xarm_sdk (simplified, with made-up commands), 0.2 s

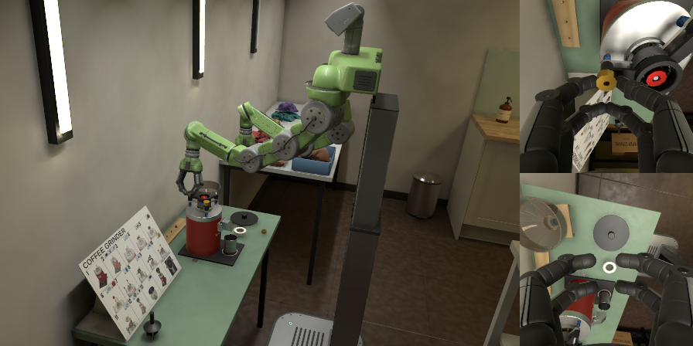R 473 -266 1020, 0 0 -100, -98 -21 0, 20, tips 19 -18 131, 18 18 130, -18 18 130, -18 -18 130. L 608 79 993, -1 27 -96, -100 -2 0, 17, tips 18 16 146, 18 -17 146, -18 -6 142, -18 5 142. Base. Camera -53 1595 1811, 21 -89 -40, -96 -26 7
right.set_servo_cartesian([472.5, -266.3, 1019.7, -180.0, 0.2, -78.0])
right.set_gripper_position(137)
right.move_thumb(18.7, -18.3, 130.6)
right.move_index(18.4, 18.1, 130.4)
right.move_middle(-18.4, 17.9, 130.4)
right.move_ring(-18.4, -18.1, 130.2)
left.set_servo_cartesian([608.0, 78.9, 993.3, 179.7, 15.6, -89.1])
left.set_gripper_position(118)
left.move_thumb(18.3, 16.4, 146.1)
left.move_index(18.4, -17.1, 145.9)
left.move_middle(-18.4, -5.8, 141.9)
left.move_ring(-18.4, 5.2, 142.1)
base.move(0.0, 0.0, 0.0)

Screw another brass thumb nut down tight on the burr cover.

right.set_servo_cartesian([472.3, -266.2, 1019.7, -180.0, 0.2, -78.0])
right.set_gripper_position(136)
right.move_thumb(18.7, -18.4, 130.6)
right.move_index(18.4, 18.2, 130.3)
right.move_middle(-18.4, 18.2, 130.0)
right.move_ring(-18.4, -18.2, 130.1)
left.set_servo_cartesian([615.0, 76.7, 993.4, 180.2, 15.8, -117.5])
left.set_gripper_position(16)
left.move_thumb(18.2, -2.6, 138.1)
left.move_index(18.4, 9.6, 134.0)
left.move_middle(-18.4, 8.1, 135.8)
left.move_ring(-18.4, -8.6, 135.0)
base.move(0.1, 0.0, 0.0)
